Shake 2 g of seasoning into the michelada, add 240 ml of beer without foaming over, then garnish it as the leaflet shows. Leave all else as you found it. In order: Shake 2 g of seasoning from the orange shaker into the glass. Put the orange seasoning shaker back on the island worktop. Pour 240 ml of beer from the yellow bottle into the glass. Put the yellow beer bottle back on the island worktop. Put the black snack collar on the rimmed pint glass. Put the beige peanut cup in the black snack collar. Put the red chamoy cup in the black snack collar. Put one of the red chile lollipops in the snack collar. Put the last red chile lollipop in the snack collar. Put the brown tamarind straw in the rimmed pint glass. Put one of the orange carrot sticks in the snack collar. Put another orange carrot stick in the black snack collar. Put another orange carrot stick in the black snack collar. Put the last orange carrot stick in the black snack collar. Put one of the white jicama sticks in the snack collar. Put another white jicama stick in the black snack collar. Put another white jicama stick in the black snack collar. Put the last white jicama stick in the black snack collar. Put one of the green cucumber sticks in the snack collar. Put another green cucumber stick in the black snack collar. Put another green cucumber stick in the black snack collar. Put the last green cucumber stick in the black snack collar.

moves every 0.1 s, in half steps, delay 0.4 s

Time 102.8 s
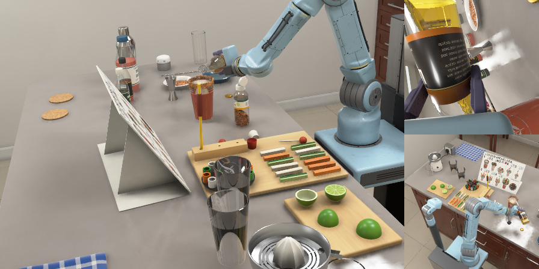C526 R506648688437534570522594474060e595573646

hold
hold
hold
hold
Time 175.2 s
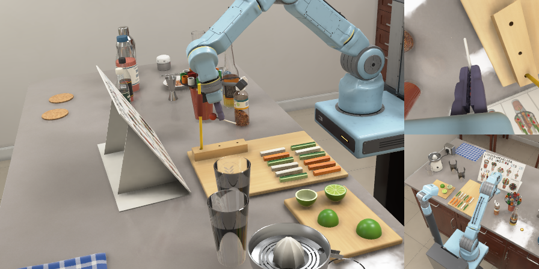C526 R503654606516599500488502401002e559566638

R485448555526532538500
R486448552525532536500
R488446551525530536500
R489440548525532536500
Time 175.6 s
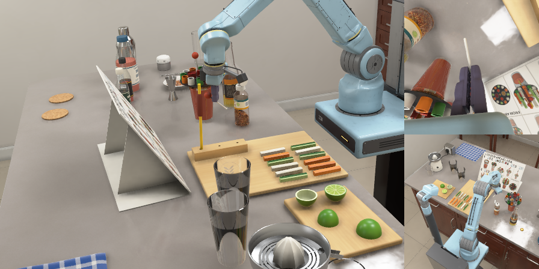C526 R499643618490598518463513408002e571557636

R491436548525532539500
R488438547526532538500e526492484
R484444548525532536500e515500481
R477466555524532537500
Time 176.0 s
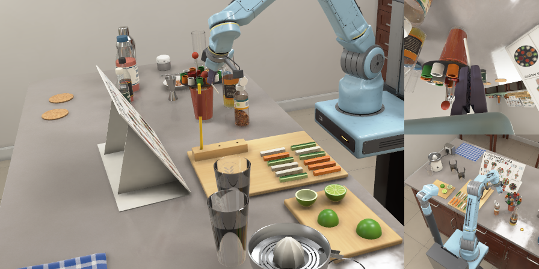C526 R497632629472587540439515422002e581553632

R477488555523530536500
R482506543518522527500
R489516526514514518500
R497514511507508510500
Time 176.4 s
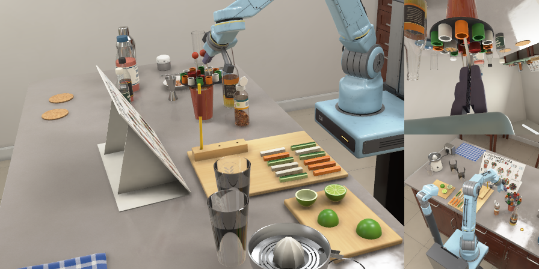C526 R493620642461566564417506444002e584553628

hold
R500500500
hold
hold
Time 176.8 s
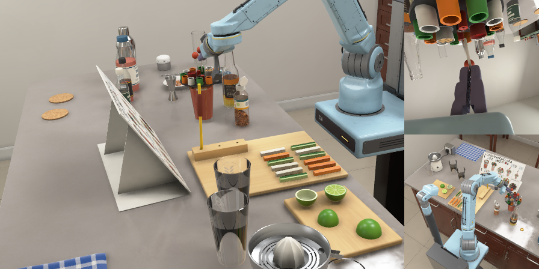C526 R491623647461556573412500453002e582557622

hold
R500508500499500498500
R500518500
R500522500499500498500
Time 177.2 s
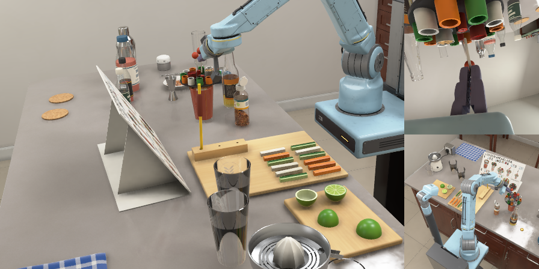C526 R491623647461556573412501453002e581557622

R502522499
R502524499
R500522500
R500514500
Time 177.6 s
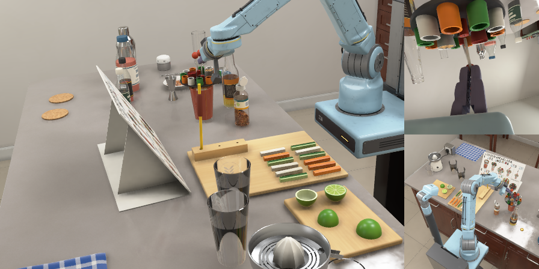C526 R491626647462556573412501453002e580558621

hold
hold
R500500500
R500500500500500500510
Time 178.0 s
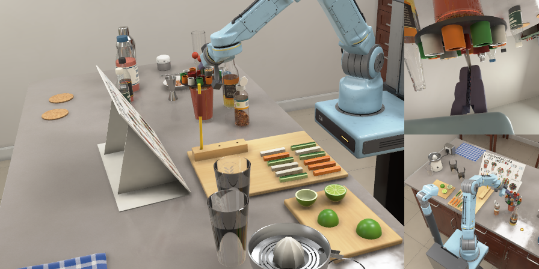C526 R491630647462557573412501453002e579559620

R500500500500500500507
hold
hold
R497500499
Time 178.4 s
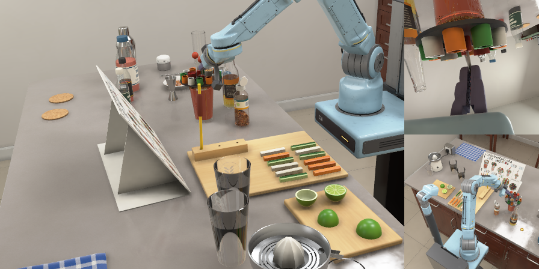C526 R491630647462557573412501453006e579559620

hold
R497500499
hold
hold
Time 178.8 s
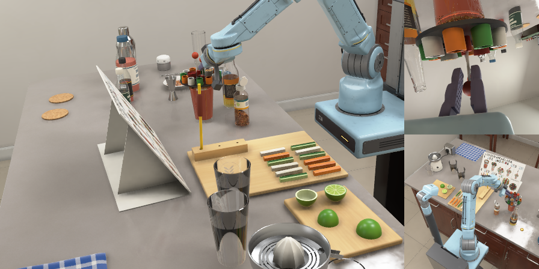C526 R490630647462557573412501453013e579559620

hold
R508490485
R515478468497500499500
R516466444487506497500
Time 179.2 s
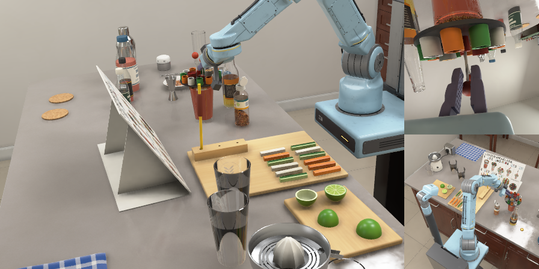C526 R490630647462557573412501453013e579559620

R512464431475512495503
R502466416465516493500
R493468404458518492506
R487472396452520491500
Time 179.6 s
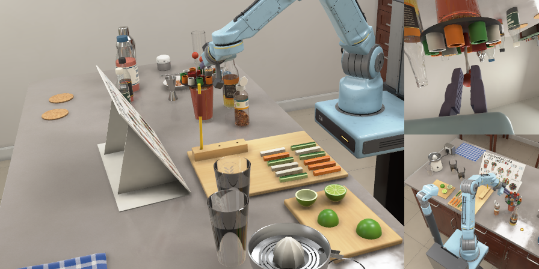C526 R493624638465562570411499455013e581558620

R485474397452520491504
R487478396452520491500
R488480394452520491500
R489480391452520491500
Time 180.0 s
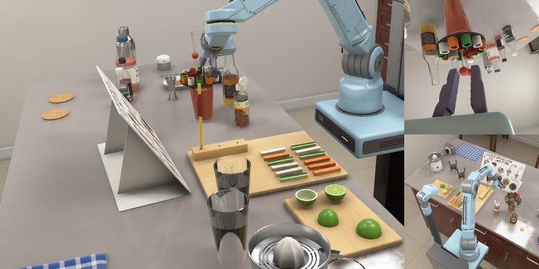C526 R492618620475580554406493467019e578559620

R488482394455520492500
R488488398455520492500
R489496404456518493500
R493508434466514495500
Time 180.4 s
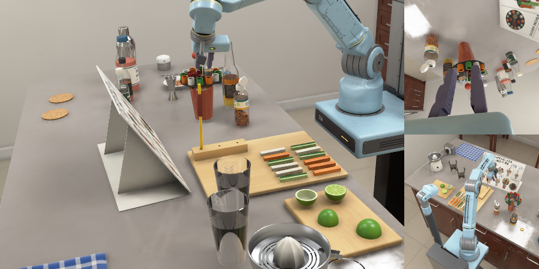C526 R489613594489597523401491487023e569567618

R496518462478510496500
R496516484487504497500
hold
R500500500
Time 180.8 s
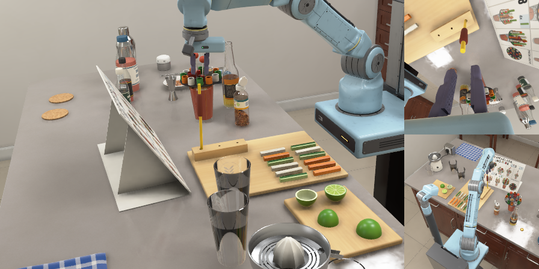C526 R487613577494600497400494502023e561575616

hold
R500504500
R498520501502500499500
R496536502503500496500
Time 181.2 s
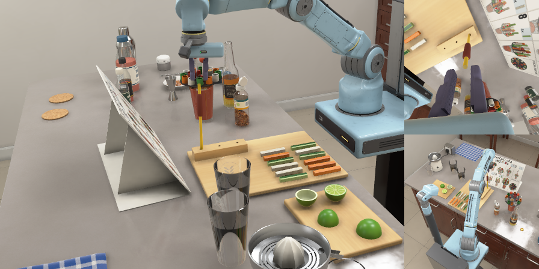C526 R487614576495600494400495503023e560575616

R496552502
R497556504
R501552502
R500542500500500500487
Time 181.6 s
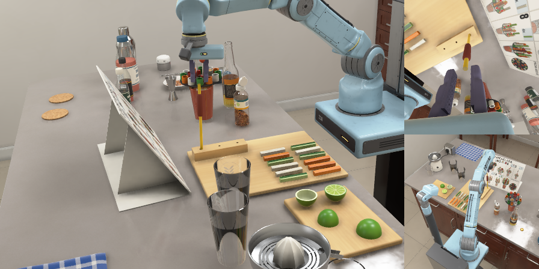C526 R487618576496600495400496502023e560576616

R503524501
R507506501
R504500500500500500493
hold
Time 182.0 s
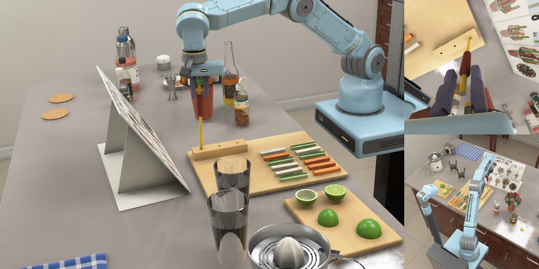C526 R486629576496600495400497502021e560576616

hold
R502478499
R503454501500500500504
R503432510498498501500
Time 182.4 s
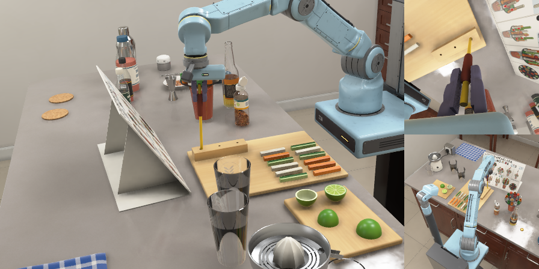C526 R487630576496600495400497502014e561575616

R501426524500492500500
R498430553499486498500
R496440579499484498500
R494448593499482498500
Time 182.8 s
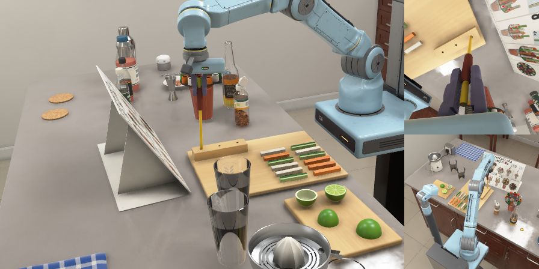C526 R488620578496600495400496501014e562574617

R495454595499482498500
R493458596500484500500
R491456597500484500500
R489456596500484500500
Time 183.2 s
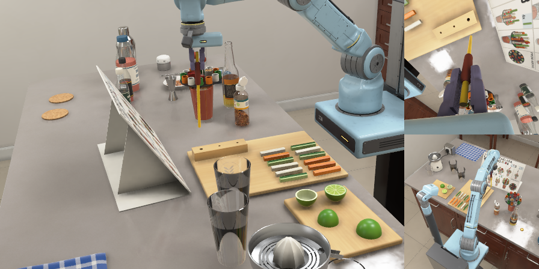C526 R487607595498600493401497488014e562568626

R486456595500484500500
R486454595500482500500
R486454595501482502500
R489460596501484502500
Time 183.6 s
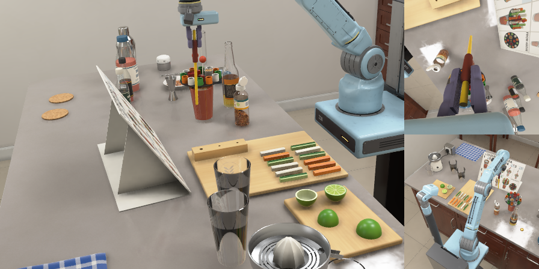C526 R485599613499600492403497478014e563563637

R494466598500484500500
R506480598501484497500
R516498593502484495500
R524518564501486493500
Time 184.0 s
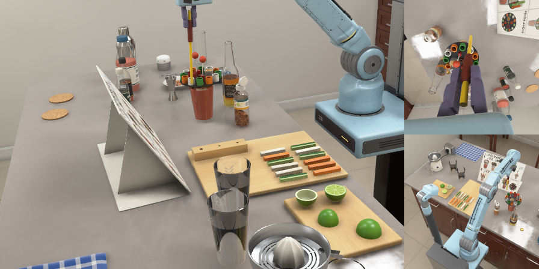C526 R483589634499600492406496465014e560562647

R523530531500490491500
R513522507
hold
hold
